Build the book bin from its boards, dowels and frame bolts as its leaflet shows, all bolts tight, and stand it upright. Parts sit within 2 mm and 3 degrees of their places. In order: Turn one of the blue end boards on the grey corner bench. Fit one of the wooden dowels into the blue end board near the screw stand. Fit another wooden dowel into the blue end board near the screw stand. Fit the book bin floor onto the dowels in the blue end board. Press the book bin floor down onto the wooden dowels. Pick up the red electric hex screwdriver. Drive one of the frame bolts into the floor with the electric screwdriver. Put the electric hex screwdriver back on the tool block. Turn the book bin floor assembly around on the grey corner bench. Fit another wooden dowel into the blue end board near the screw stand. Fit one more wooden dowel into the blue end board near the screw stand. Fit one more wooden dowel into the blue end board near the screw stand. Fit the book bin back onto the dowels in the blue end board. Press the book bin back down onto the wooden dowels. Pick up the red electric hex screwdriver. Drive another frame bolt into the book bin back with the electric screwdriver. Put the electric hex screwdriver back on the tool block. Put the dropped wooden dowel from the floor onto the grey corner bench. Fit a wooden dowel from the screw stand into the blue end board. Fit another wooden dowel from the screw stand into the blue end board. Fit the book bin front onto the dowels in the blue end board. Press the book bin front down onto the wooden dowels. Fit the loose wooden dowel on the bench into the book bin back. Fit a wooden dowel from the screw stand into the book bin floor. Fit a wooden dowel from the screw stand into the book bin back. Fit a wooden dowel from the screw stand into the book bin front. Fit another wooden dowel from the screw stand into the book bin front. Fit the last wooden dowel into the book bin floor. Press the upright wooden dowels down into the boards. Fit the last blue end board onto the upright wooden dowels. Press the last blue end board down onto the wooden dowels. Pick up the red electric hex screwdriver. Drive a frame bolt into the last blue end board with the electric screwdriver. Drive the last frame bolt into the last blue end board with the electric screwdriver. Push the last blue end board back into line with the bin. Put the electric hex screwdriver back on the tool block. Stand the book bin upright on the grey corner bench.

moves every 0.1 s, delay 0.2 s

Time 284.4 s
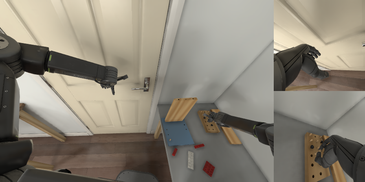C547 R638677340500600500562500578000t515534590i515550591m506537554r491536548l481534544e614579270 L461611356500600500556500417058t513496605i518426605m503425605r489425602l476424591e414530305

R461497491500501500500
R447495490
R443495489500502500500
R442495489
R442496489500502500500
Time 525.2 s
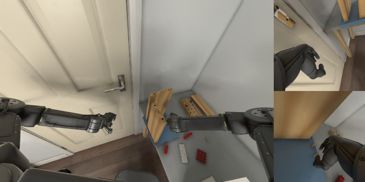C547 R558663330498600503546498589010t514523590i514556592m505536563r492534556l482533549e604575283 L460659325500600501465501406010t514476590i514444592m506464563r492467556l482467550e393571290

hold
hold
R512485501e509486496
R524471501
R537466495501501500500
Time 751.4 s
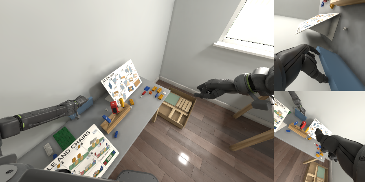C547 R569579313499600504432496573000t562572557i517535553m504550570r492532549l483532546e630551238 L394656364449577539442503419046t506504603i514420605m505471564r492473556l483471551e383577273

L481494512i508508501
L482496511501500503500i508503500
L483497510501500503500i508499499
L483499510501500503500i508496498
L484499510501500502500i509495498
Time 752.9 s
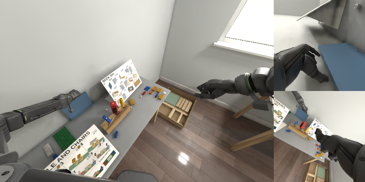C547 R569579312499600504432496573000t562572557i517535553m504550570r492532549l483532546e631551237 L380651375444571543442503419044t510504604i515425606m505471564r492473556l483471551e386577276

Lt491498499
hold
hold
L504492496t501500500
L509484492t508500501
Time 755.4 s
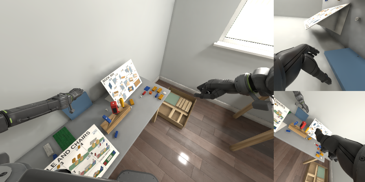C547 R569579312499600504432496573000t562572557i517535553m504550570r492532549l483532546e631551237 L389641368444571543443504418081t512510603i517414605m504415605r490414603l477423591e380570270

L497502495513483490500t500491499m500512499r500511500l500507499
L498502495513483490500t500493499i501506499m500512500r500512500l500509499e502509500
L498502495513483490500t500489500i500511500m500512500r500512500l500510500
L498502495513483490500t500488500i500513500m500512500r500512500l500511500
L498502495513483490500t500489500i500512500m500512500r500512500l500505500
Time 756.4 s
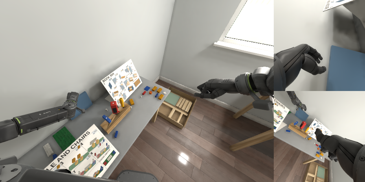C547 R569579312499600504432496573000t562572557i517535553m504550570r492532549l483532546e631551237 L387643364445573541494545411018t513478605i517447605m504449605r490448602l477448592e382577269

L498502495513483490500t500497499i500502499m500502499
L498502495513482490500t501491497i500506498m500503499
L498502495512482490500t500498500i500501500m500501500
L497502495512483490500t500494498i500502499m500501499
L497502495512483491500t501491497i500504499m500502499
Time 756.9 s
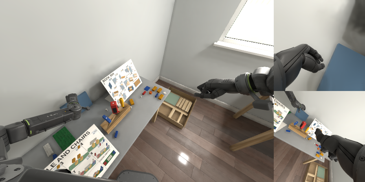C547 R569579312499600504432496573000t562572557i517535553m504550570r492532549l483532546e631551237 L385644363446573541521559422005t513470604i517452604m504452605r490451602l477449592e385583270

L497502495512483491500t500502501i500498501m500499500
L497503496512483491500m500498501e511511507
L496504497511486492500
L495504499509488493500
L493505502506492495500
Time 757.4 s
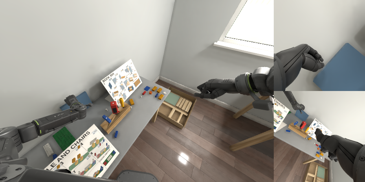C547 R569579312499600504432496573000t562572557i517535553m504550570r492532549l483532546e631551237 L384646361446574540550566445004t513468604i518452605m504452605r490451602l477449592e389589272

L491507504503495497500
L490507506
L490507506501499499500
L493505504
hold
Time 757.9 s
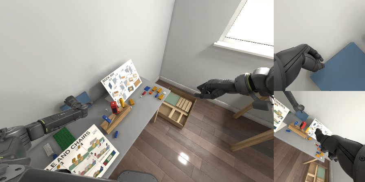C547 R569579312499600504432496573000t562572557i517535553m504550570r492532549l483532546e631551237 L380649363447574540559567455006t513469604i518451605m504451605r490451602l477449592e392592274

L499500500
hold
hold
L497502500
L495505501
L494507502
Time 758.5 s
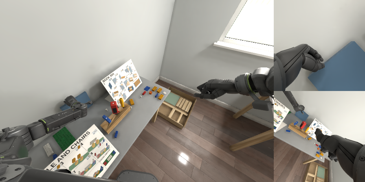C547 R569579312499600504432496573000t562572557i517535553m504550570r492532549l483532546e631551237 L379650364447575540560567455006t513469604i518451605m504451605r490451602l477449592e393593275

L494507502
L495506501
L496505500
L499505500
L500505499
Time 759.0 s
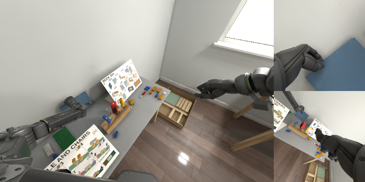C547 R569579312499600504432496573000t562572557i517535553m504550570r492532549l483532546e631551237 L377653365447575540560567455006t513469604i518451605m504451605r490451602l477449592e395595276

L503504497
L506504495
L508503493
L509503492m500504499
L510504491i500502499m500505499
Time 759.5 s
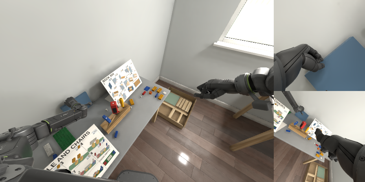C547 R569579313499600504432496573000t562572557i517535553m504550570r492532549l483532546e630551237 L377654365447574541559567456008t513469604i518450606m503448606r490451602l477449592e395596276

L511504491m500506498
L510504491i500502499m500507498
L508504493
L504504495m500507498
hold
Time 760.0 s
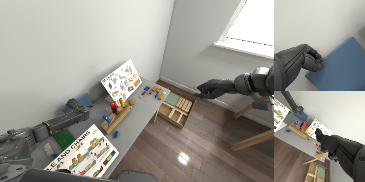C547 R569579313499600504432496573000t562572557i517535553m504550570r492532549l483532546e630551237 L382654361446574541559567456007t513470605i518452605m503449605r490451602l477449592e394596275

L500504499i500499501
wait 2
Lt500503500i500498500m501500501r500497500l500498500
Lt500509500i500492500m501493501r500492500l500493500
Lt500514500i500487500m501485501r500490500l500489500
Lt500514500i500486500m501485500r500487500l500489500
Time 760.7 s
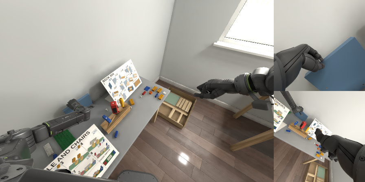C547 R569579313499600504432496573000t562572557i517535553m504550570r492532549l483532546e630551238 L383654361446574541559567456006t513470605i518451606m503452604r490450602l477449592e394596275

L499501499500500500500m501485500r500490500l500490500
Lm500493500
Lm499498500
Lm499502500
hold
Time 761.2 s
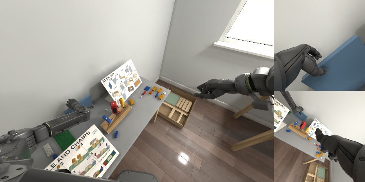C547 R569579312499600504432496573000t562572557i517535553m504550570r492532549l483532546e631551236 L383656360447574540559567455040t513486605i518435606m504433605r490435603l477434592e395596274

hold
Lt499499500
hold
hold
hold
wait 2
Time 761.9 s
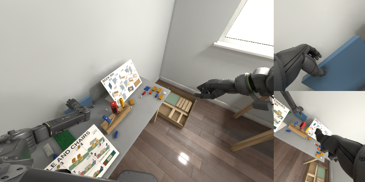C547 R569579312499600504432496573000t562572557i517535553m504550570r492532549l483532546e631551237 L383655360447574540559567455040t512487605i518435606m503435605r489434602l477433592e395596274

L495504498499500498500
L491507496497500497500
L491508495496500495500
L496507496495500493500t500499499
L500507497494500492500
L501507498493500491500t500499499
L501509499493500491500t500499500
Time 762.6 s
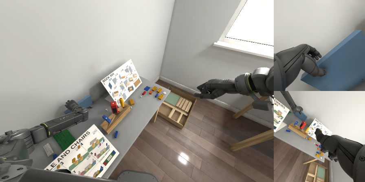C547 R569579312499600504432496573000t562572557i517535553m504550570r492532549l483532546e631551237 L381658359451579537563562453040t512487605i518435606m503435605r489434602l477433592e394596273

L500511500494500491500
L499513500494500491500
L498515501493500491500e502498506
L497515502493500490500
L496514502493500490500
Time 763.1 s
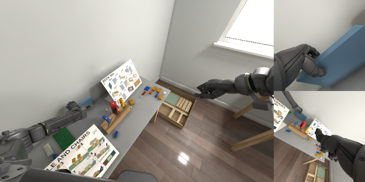C547 R569579312499600504432496573000t562572557i517535553m504550570r492532549l483532546e631551237 L381663359461587530570549448040t512487604i518435606m503435605r489434602l477433592e393595273

L497508501495500493500t501498501
L498503500
hold
hold
hold
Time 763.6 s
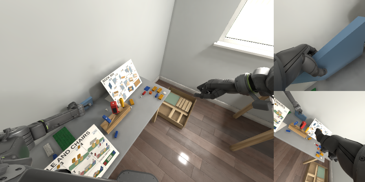C547 R569579312499600504432496573000t562572557i517535553m504550570r492532549l483532546e631551237 L381668359473594521575535444039t513486605i518435606m503435605r489434602l477433592e394594275

Lt500499500i500504500m500503500r500503500l500501500
Li500506499m500505500r500506500l500504500
hold
Li500506500m500505500r500506500l500504500
Lm500505500r500506500l500504500
Li500504500m500505500r500506500l500504500
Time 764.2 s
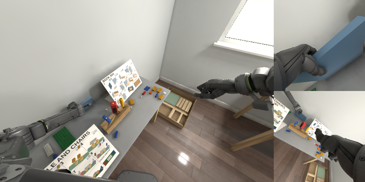C547 R569579312499600504432496573000t562572557i517535553m504550570r492532549l483532546e631551237 L381668359473594521575534444033t513486605i518441605m503439605r490440602l477436592e394594275

Li500505500m500505500r500506500l500504500
Li500505500m500505500r500506500l500505500
Li500505500m500505500r500506500l500505500
Li500505500m500505500r500506500l500506500
Li500505500m500505500r500506499l500506500
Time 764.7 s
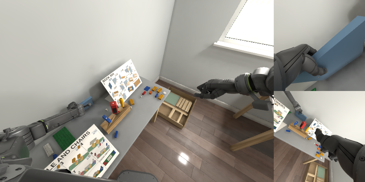C547 R569579312499600504432496573000t562572557i517535553m504550570r492532549l483532546e631551237 L381668359473594521575534444026t513485605i518448605m503447605r489449603l477443592e394594275

Li500505500m500505500r500506499l500506500
Li500506500m500505500r500505500l500506500
Li500506500m500505500r500503500l500506500
Lt499496500i500504500r500501500l501506500
Lt501479495i499507496m500503498r501503499l501505500
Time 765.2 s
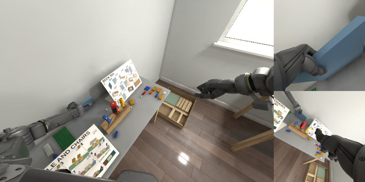C547 R569579312499600504432496573000t562572557i517535553m504550570r492532549l483532546e631551237 L381668359473594521575534444019t513486605i518455606m503454605r489456603l476452592e394594275

Lt503464488i499514492m501506496r501505498
Lt505456479i498520487m501509493r501507497
Lt505458480i499521488m501510494r501508496l501503499
Lt505457479i500523488m500512494l501504498
hold
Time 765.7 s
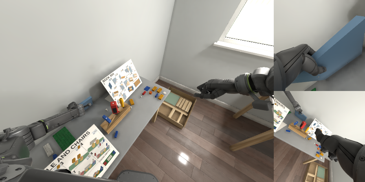C547 R569579312499600504432496573000t562572557i517535553m504550570r492532549l483532546e631551237 L381669359472594521575534443012t513481605i516457605m505456604r489456603l477457592e394594275

hold
Lm500511494l501502499
hold
hold
L501496498
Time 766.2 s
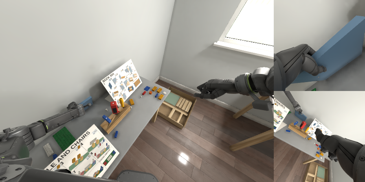C547 R569579312499600504432496573000t562572557i517535553m504550570r492532549l483532546e631551237 L381669359472594521575535443012t513482605i517457605m503457605r489457602l477458592e394594275

L502493497
L503488496
L505484496
L506479494
L508475493
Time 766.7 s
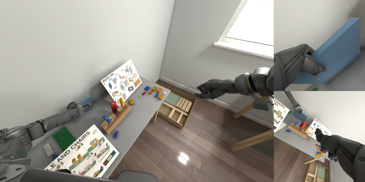C547 R569579312499600504432496573000t562572557i517535553m504550570r492532549l483532546e631551236 L382667358473594521575534443012t514481605i517457606m502457605r489458602l477459591e393593274

L510472492
L510472492t502458479i498525486r501504498
L508479494
L504488496
hold
